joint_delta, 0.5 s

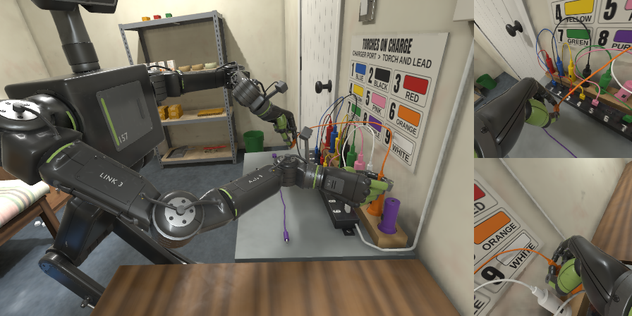R joints 54 2 -68 61 -34 -63 167, 713 8 920, 88 43 -21, 46 -89 8, 0, tips 18 35 106, 19 56 107, 7 45 63, -10 43 56, -22 41 51. L joints 85 47 -91 119 45 -102 141, 503 219 932, 34 -17 -92, -43 -90 0, 4, tips 11 -32 125, 16 -59 126, 7 -44 64, -10 -42 57, -22 -41 51. Torso joints 382. Base. Camera 523 -511 1241, -25 86 -44, 97 22 -11

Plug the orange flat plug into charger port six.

R495493476463458508512501t501517491i503483488m500500500r500500500l500500500 L500499500497500501499496t502489497i501509497m500500500r500500500l500500500 B500500500
